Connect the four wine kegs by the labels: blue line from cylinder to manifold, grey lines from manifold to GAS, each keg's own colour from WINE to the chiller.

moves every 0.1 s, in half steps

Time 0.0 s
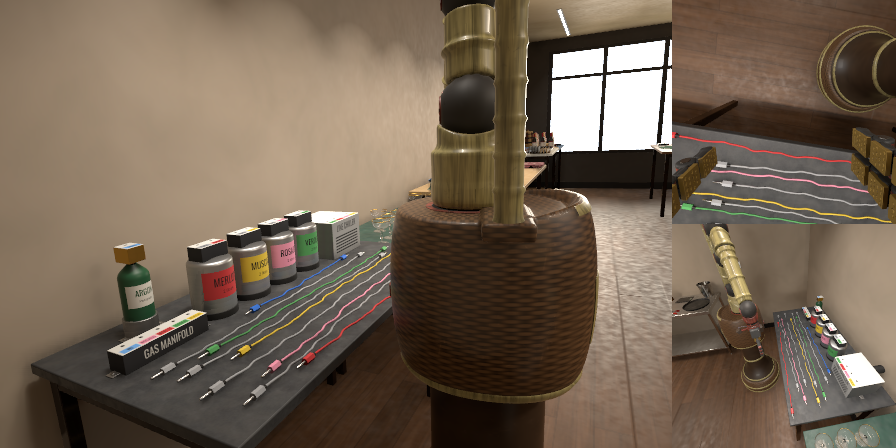C512 R590552594500600499470499405132e577405525

R500496498
R500496498 B499498499
B498492495
B496485491
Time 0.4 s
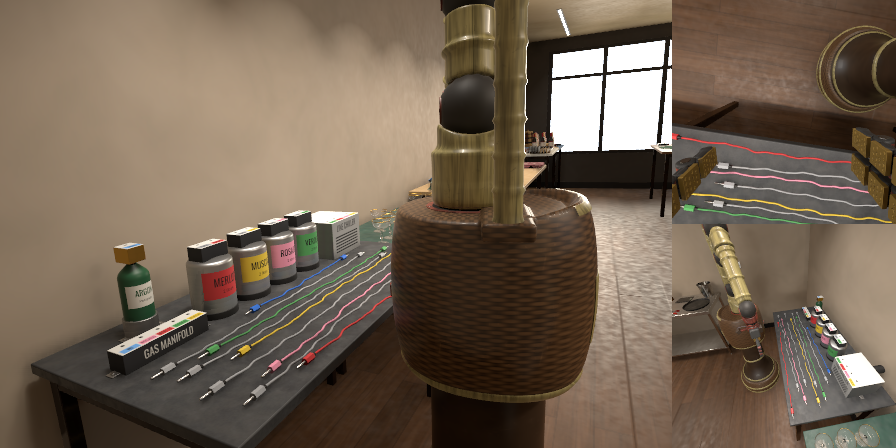C512 R592551595500600499469499405132e578405526

B493478487
B490471483
B489465479
B488461476
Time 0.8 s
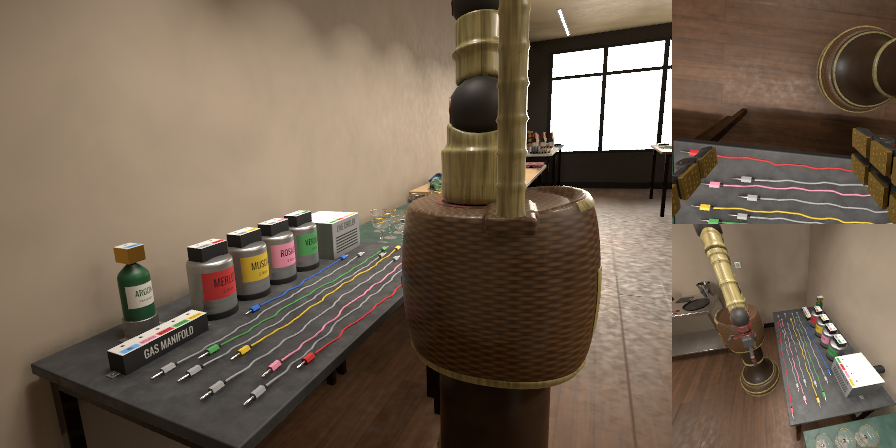C512 R608552605500600499464499407132e588405536

B487459475
B486458474
B486458474
R501496494 B486459475
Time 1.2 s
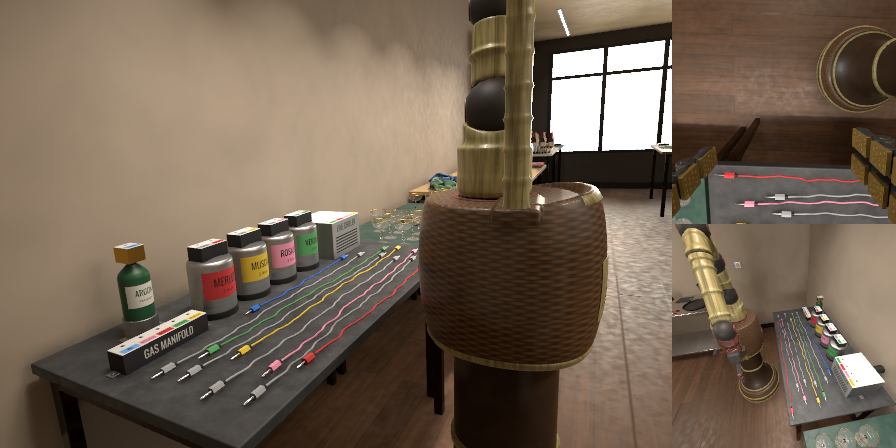C512 R629552617500600499457499410132e604405550

B487462477
B489466480
B491471483
B494478487
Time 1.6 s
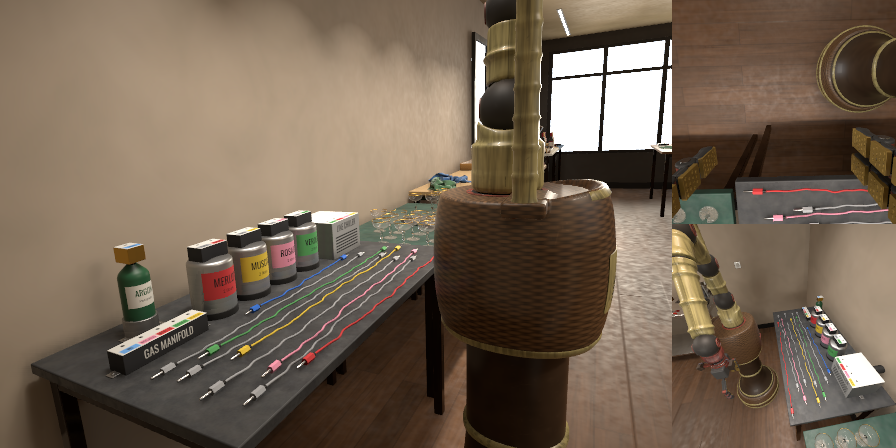C512 R647552626500600499452499412132e618405560

B496486491
B498494496
hold
hold
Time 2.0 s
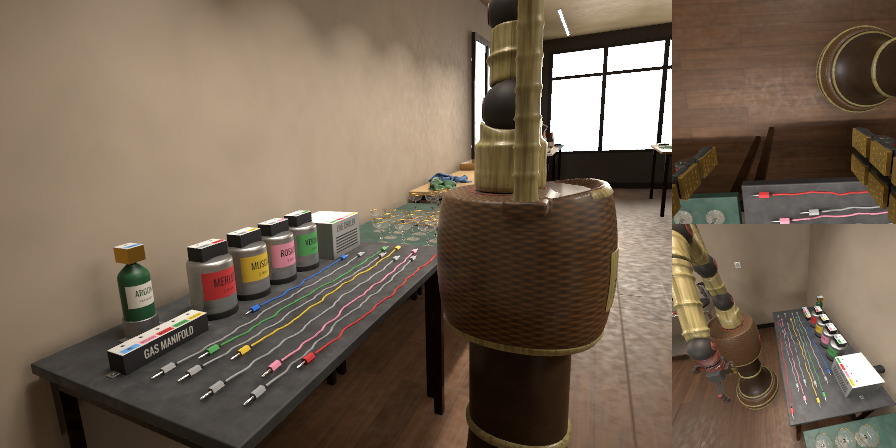C512 R649552626500600499451499413132e622405562

hold
hold
hold
hold
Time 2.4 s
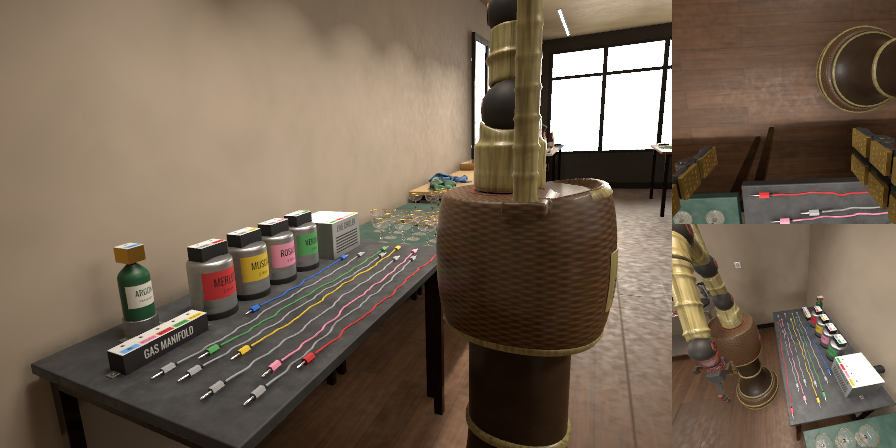C512 R649552627500600499451499413132e622405562

hold
hold
R501498496
R500508498e503514505
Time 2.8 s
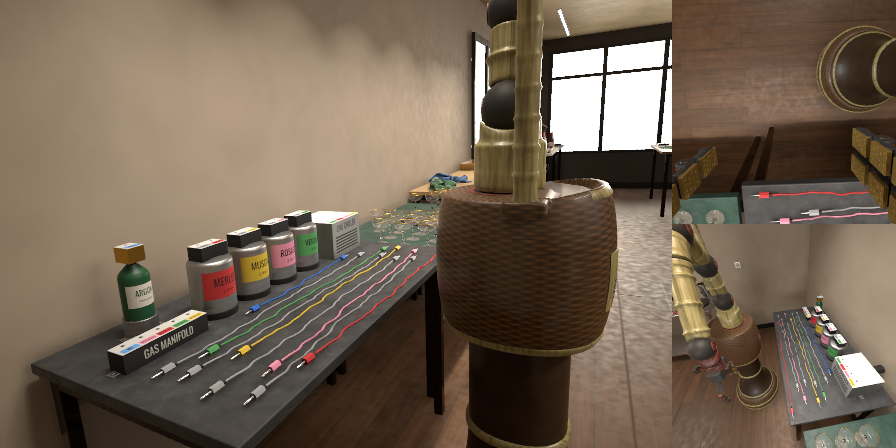C512 R649552627500600499451499413132e622405562

R500520498e503526505
R501534496e501538504
R500542498e503546507
R501550496e504550509
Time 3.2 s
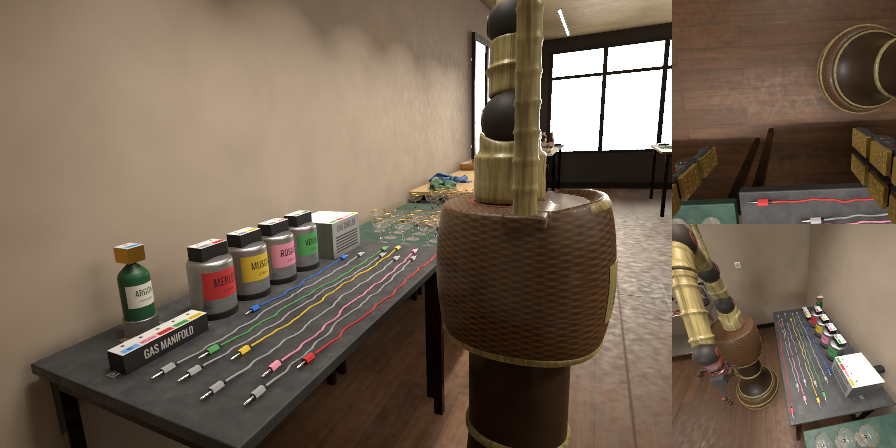C512 R649561627500600499451499413132e622412563

R500544498e503546507
R501538496e501544504
R501536496e502542502
R501538496e503544505
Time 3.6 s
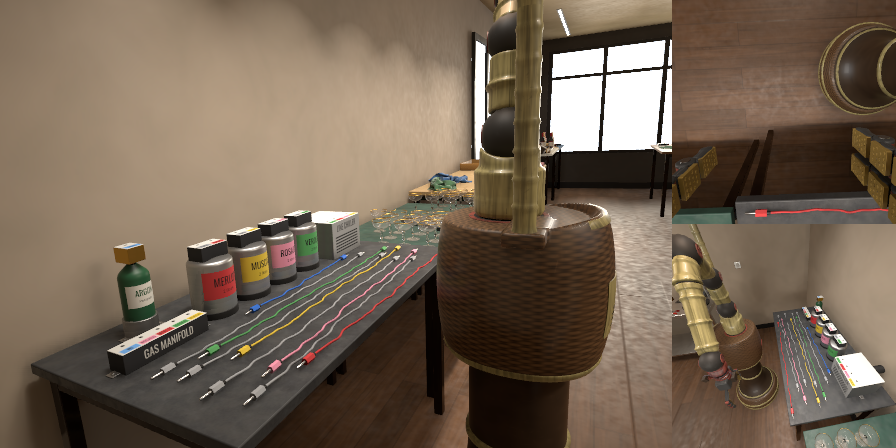C512 R649570627500600499451499413132e622421563

R500536498e501542504
R500536498e501542504
R500536498e501542504
R501536496e502542502
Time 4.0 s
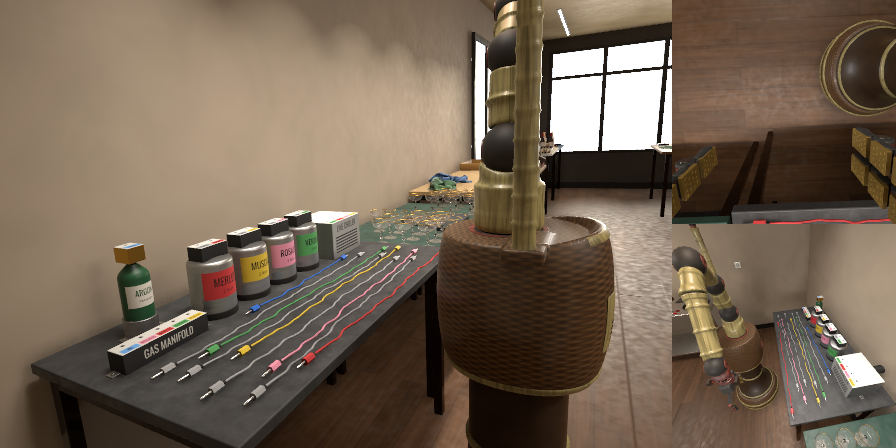C512 R649579627500600499451499413132e622430564

R501534496e502542502
R501534496e502542502
R500536498e501542504
R500534498e501542504
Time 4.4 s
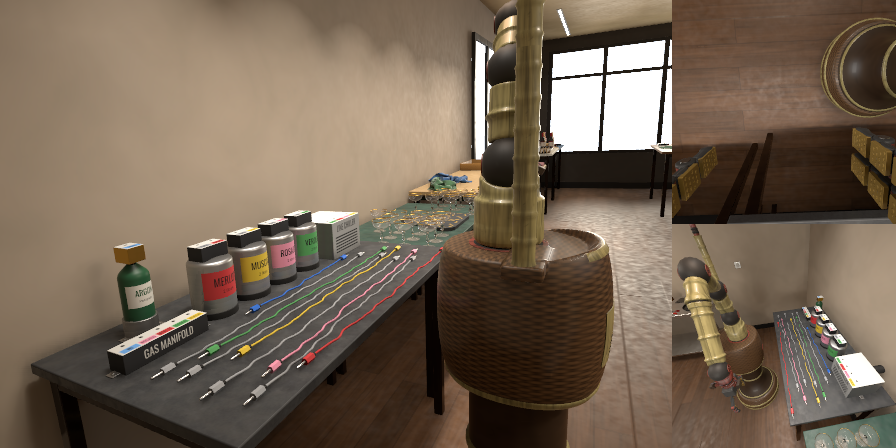C512 R649587627500600499451499413132e622438563

R500526498e500538500
R500514498e499528496
hold
hold
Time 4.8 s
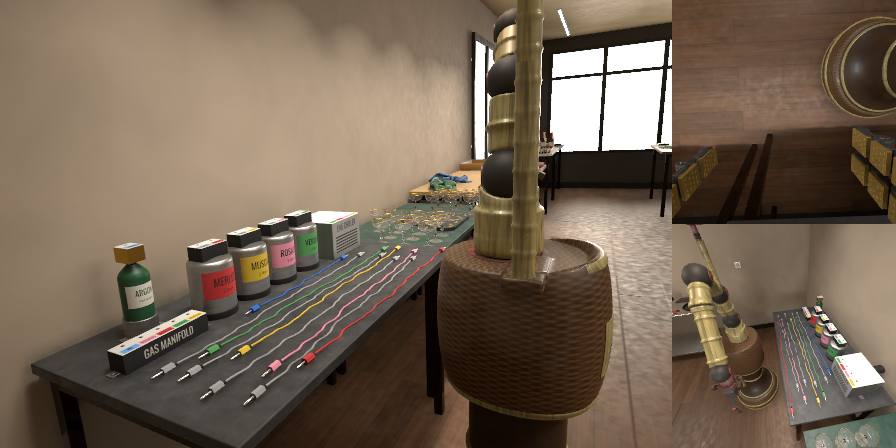C512 R649590627500600499451499413132e622444562

hold
hold
hold
R474496487500494500460
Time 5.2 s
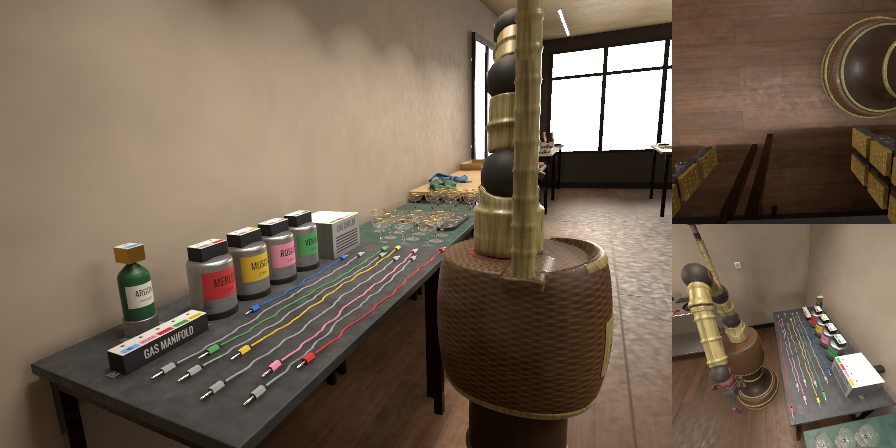C512 R649590627500600499451499413132e622444562

R443494476500488500460
R409490465500482500460
R390488458500476500500
R378488456500474502460
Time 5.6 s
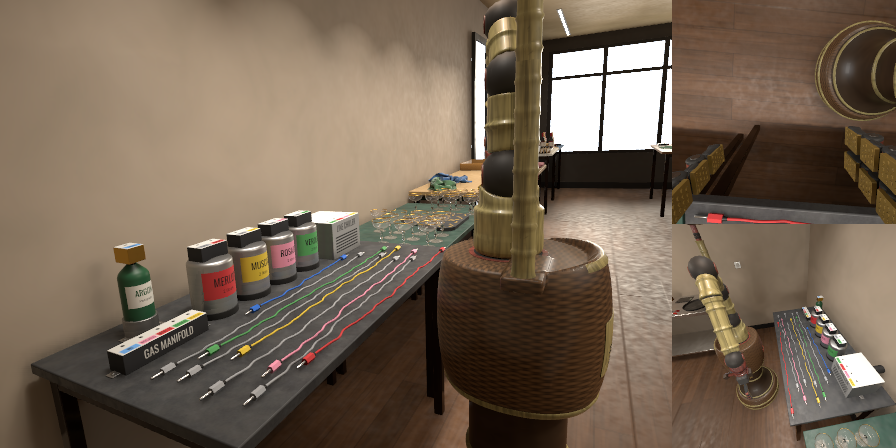C512 R629588619501600499464499407118e613439556

R376490455500474502460
R376490453500474502460
R376490453499472504460
R374488453499472504460
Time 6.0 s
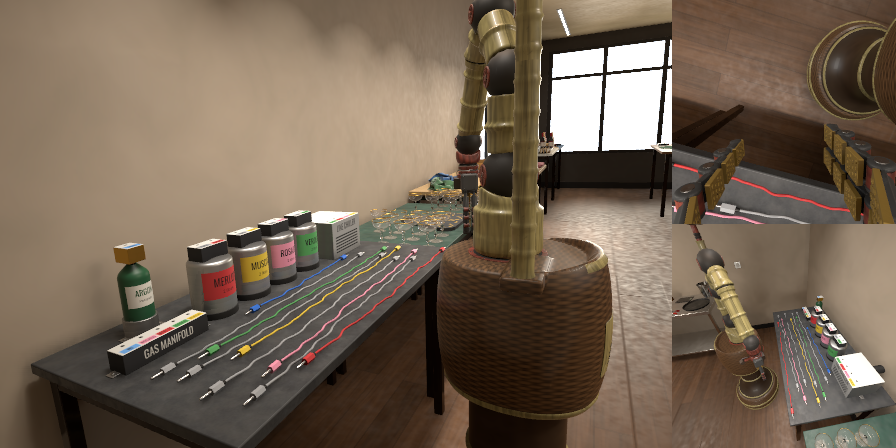C512 R602587610501600499483499401081e602435548

R374490453499474504460
R374492453499474504460
R374494453499472504461
R374494453499472504500
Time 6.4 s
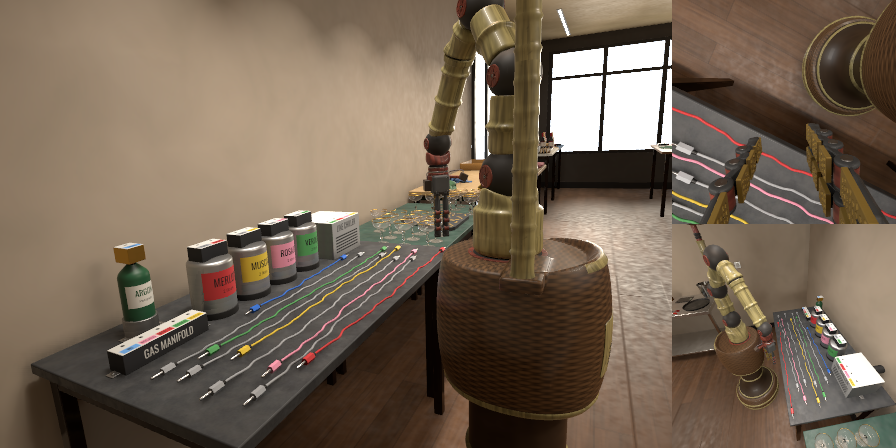C512 R576586601502600500503500400045e592433541

R372494453499474504500
R372496453499474504500
R372498453497472504500
R374500453497472504500
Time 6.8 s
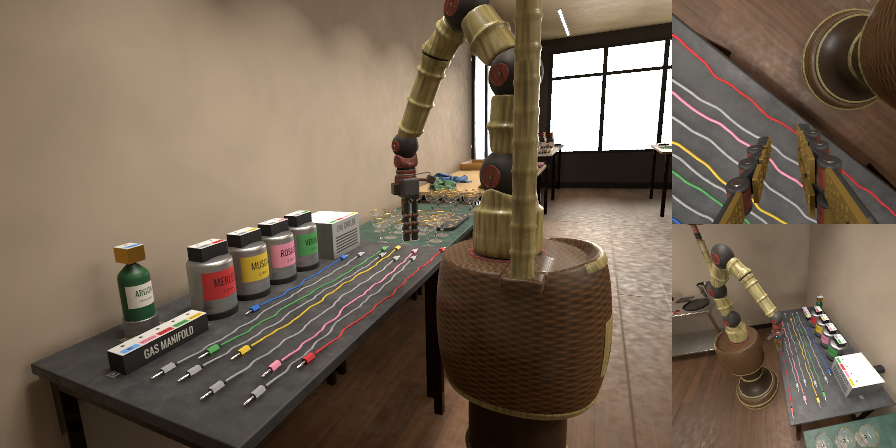C512 R549586591502600500522499403028e583433538

R374502455499472504500
R374502455499474504500
R374504453497474504500
R374504453497472504500
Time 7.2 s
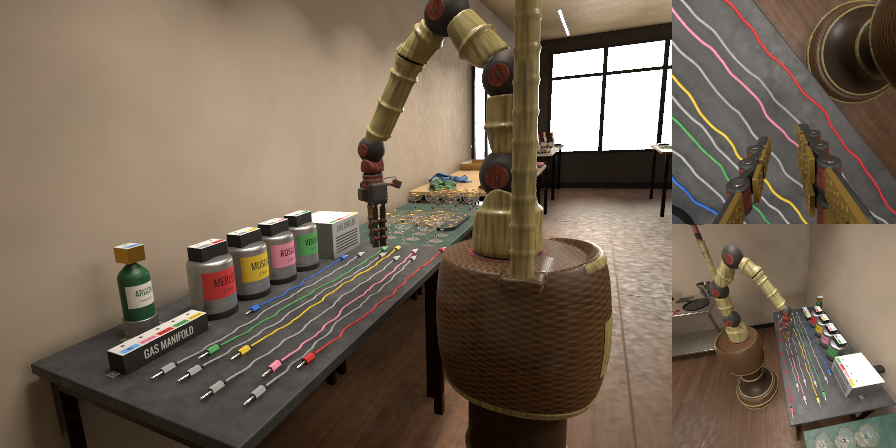C512 R522587581502600500541499409028e572436537

R374508455499472504500
R374510455499474504500
R374512455497474504500
R374512455497472504500
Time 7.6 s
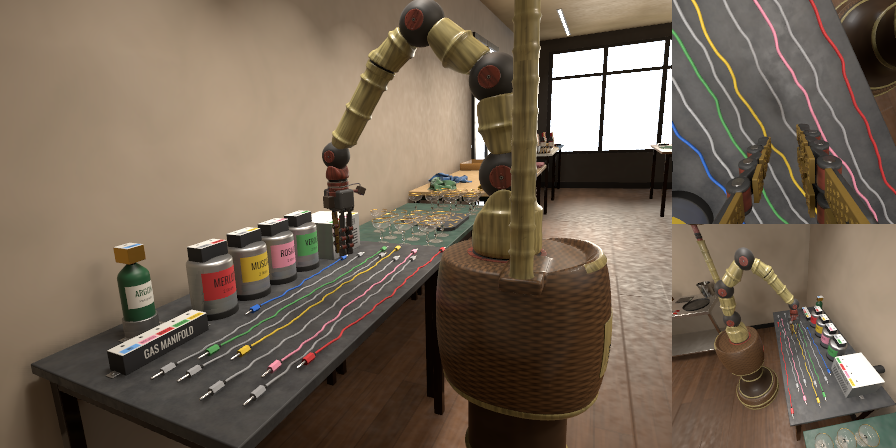C512 R495590572501600500558499419028e557441537

R376514455500472502500
R376516455500474502500
R376518457499474504500
R376518457499472504500
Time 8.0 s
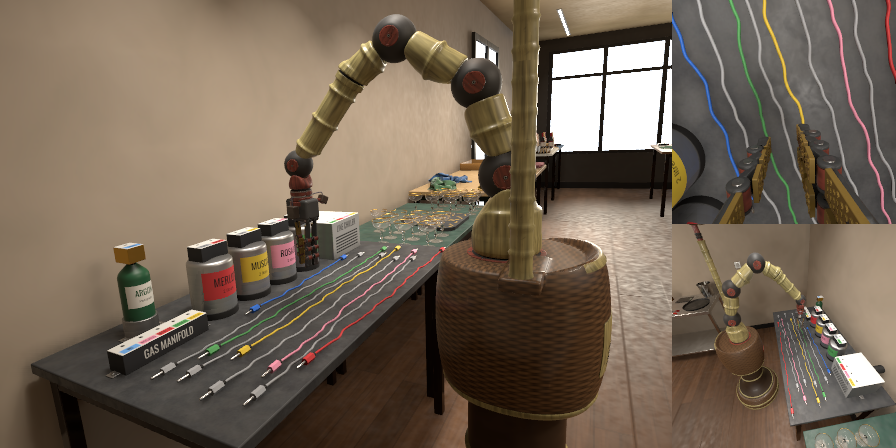C512 R469594562501600500573499432028e540449535

R376516457499472504500
R378518458500474502500
R382526458500474502500
R399540465499476504500
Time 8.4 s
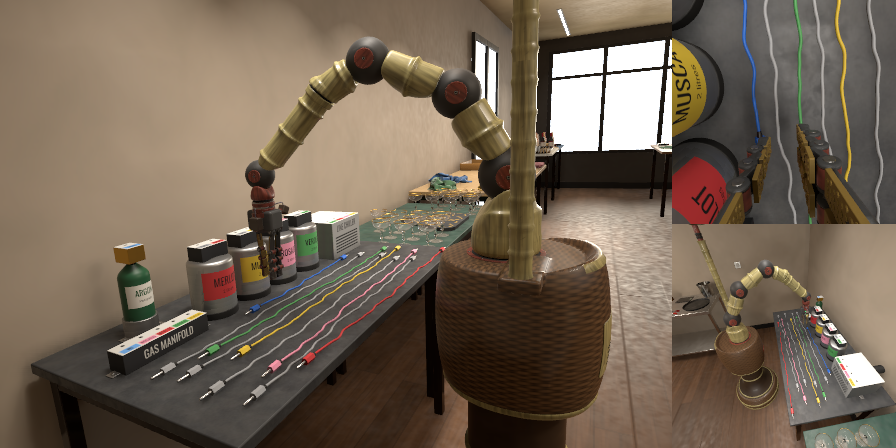C512 R443599553501600501585499447028e523461532

R421552474499478504500
R454554484499486504500
R477546494499494504500
R492534499
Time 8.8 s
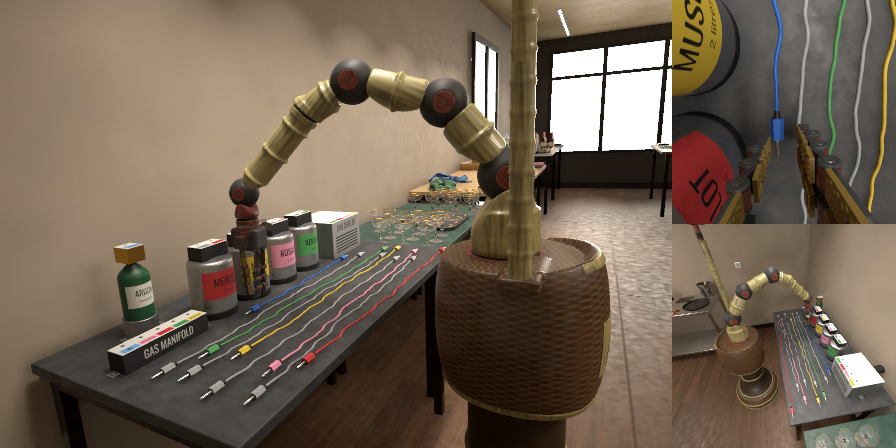C512 R433610550501600500589500454028e513472531

R498522500
R502512500
hold
hold
hold
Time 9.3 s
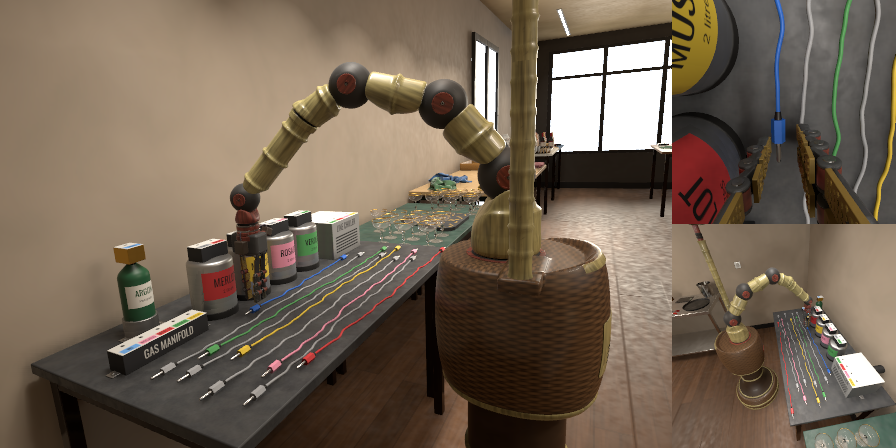C512 R433613550500600500589500454028e512475531

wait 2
R504494501
hold
R504494503
hold
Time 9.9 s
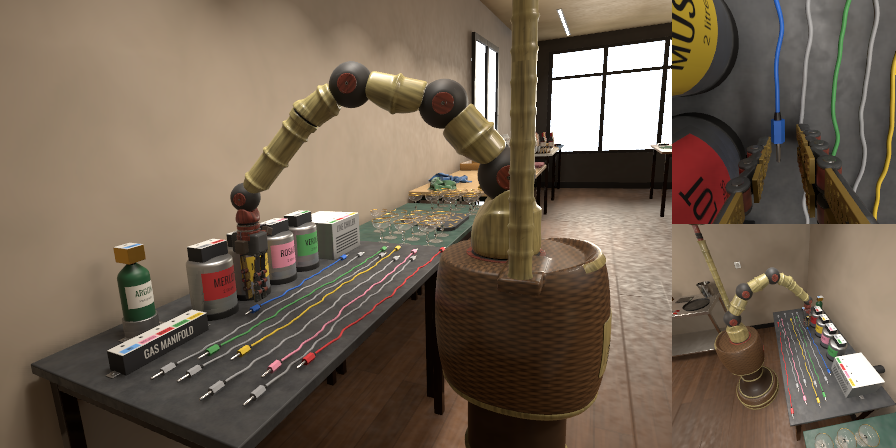C512 R433613550500600500589500454028e512474531

hold
R506510513500502500495
R508524524500506500500
R506534521
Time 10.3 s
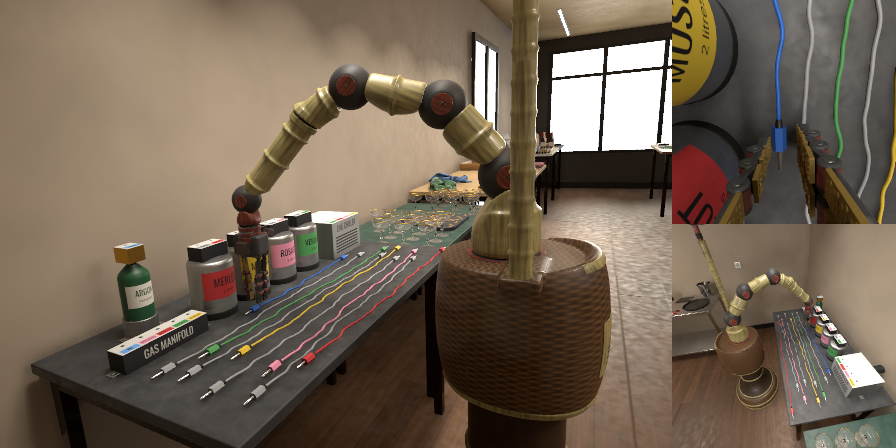C512 R434615553500600500588500453028e511476533

R503532509
R504528501
R502520498
R504512501
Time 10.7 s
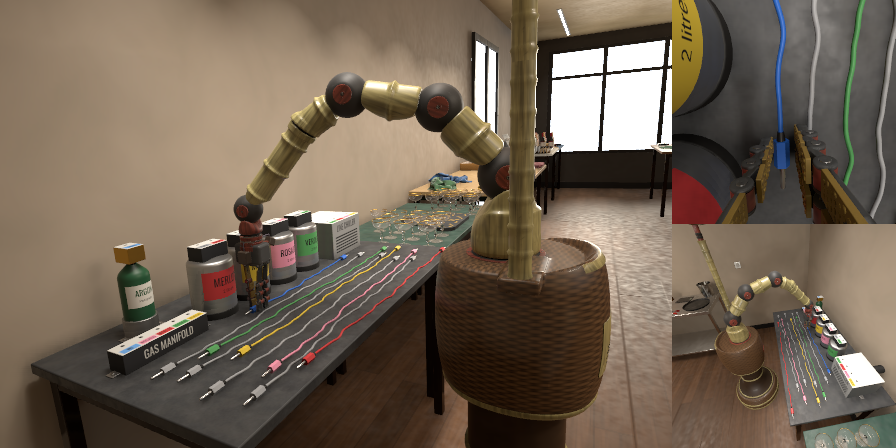C512 R434622554500600500588500452023e509480534

R504508501500500500477
R502500502
hold
hold
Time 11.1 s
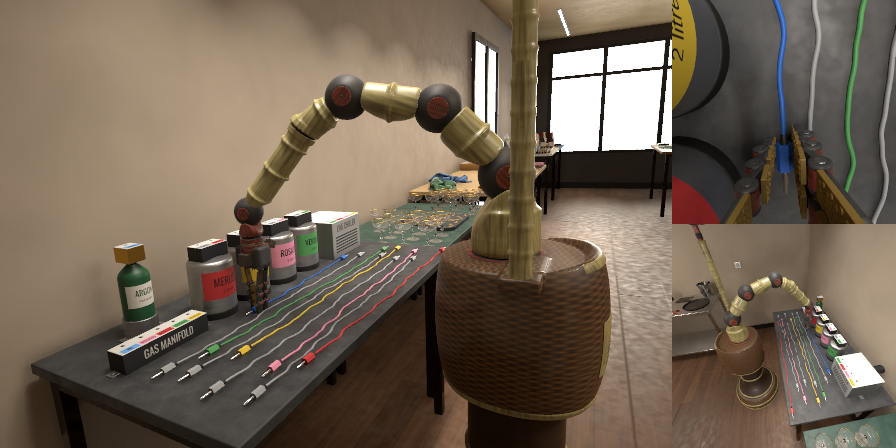C512 R434623554500600500588500452017e509481534

hold
hold
hold
hold
